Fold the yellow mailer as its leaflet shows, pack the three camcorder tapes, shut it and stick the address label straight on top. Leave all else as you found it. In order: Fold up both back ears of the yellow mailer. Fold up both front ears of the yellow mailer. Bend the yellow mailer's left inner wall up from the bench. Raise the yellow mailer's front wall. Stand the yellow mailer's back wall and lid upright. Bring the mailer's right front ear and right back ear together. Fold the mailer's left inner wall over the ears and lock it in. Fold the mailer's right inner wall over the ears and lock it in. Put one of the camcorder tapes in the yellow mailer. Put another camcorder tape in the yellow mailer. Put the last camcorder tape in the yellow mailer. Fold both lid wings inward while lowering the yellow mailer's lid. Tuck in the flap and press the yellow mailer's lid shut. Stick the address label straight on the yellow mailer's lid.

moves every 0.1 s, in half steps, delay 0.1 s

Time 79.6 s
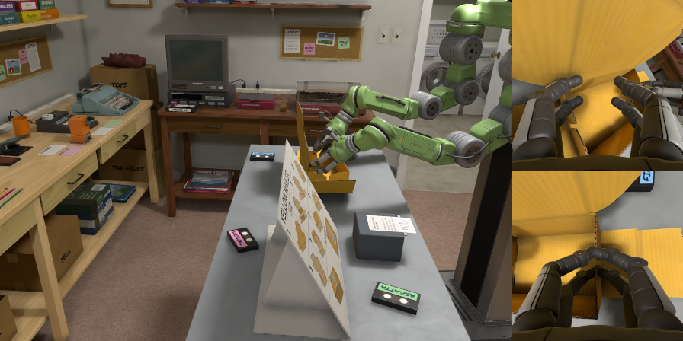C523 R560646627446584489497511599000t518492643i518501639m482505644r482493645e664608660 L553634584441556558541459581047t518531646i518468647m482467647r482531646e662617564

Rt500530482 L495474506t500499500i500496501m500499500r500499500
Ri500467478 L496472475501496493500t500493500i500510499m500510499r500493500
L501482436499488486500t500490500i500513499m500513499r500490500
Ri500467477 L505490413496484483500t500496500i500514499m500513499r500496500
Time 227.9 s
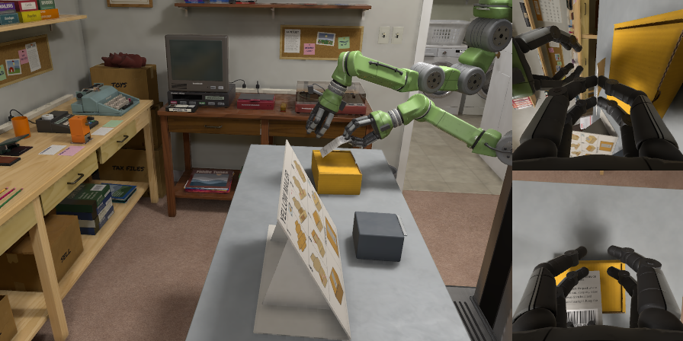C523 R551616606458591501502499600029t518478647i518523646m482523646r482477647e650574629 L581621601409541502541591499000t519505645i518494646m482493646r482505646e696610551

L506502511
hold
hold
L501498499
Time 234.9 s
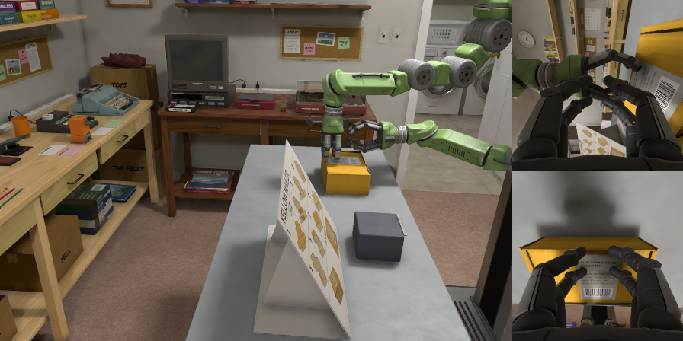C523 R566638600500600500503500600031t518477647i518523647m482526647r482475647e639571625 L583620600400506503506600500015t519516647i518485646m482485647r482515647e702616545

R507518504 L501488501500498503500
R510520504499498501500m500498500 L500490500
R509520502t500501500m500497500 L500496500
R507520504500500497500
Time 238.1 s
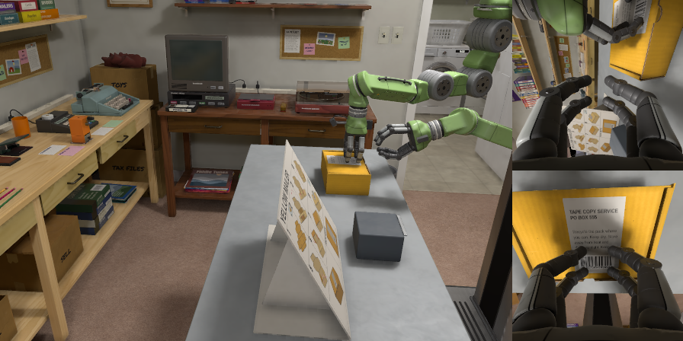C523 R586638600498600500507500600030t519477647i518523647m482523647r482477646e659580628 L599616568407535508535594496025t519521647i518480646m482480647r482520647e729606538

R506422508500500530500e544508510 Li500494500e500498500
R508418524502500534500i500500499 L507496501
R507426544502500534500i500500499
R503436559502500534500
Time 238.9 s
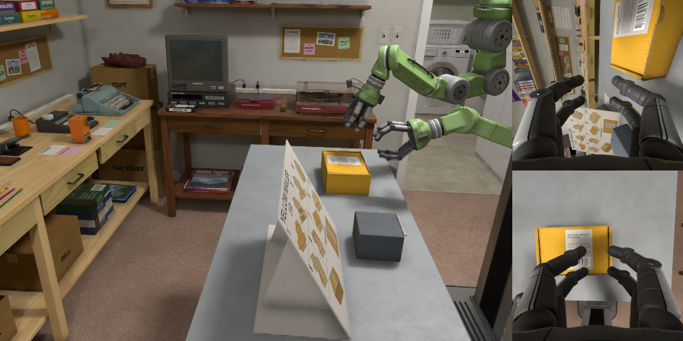C523 R585610617454589502506500600030t519476647i518523646m482523647r482477646e680588638 L599615568407535508535594496040t519528647i518472646m482472647r482528647e729606538

hold
hold
hold
R503500500
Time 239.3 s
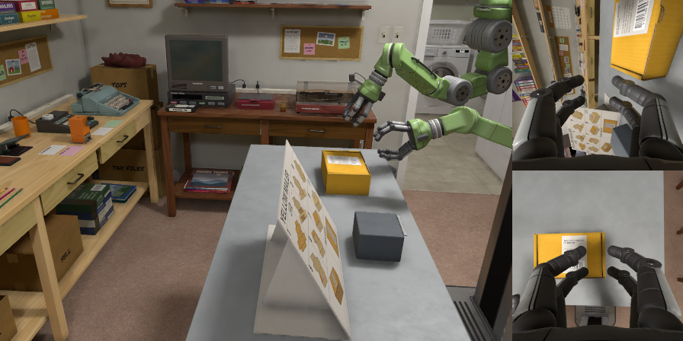C523 R585609618452588502506500600030t519476647i518523646m482523647r482477646e680588638 L599615568407535508535594496040t519528647i518472646m482472647r482528647e729606538

hold
hold
L504498501
hold
L503498500
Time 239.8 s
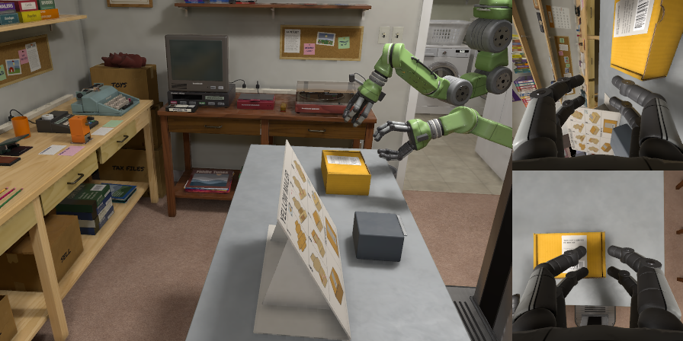C523 R585609618452588502506500600030t519476647i518523646m482523647r482477646e681588638 L599615568407535508535594496040t519528647i518472646m482472647r482528647e730606538

hold
hold
hold
hold
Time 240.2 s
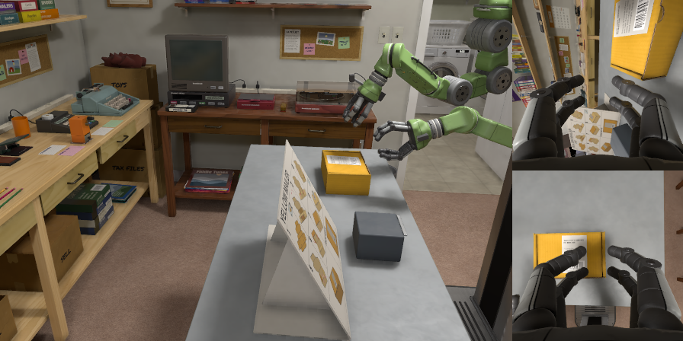C523 R585610618452588503506500600030t519476647i518523646m482523647r482477646e681588638 L599615568407535508535594496040t519528647i518472646m482472647r482528647e730606538

hold
hold
hold
hold
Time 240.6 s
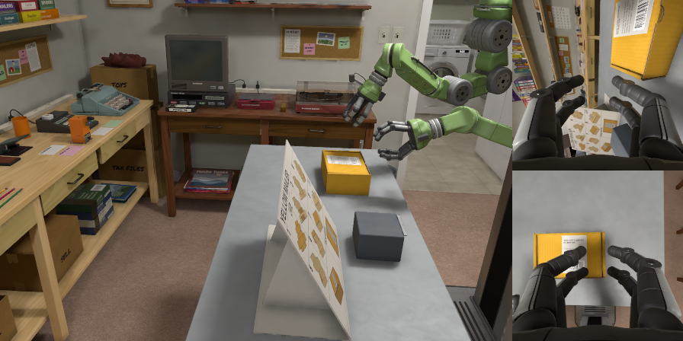C523 R585610618452588503506500600030t519476647i518523646m482523647r482477646e681588638 L599615568407535508535594496040t519528647i518472646m482472647r482528647e730606538

done
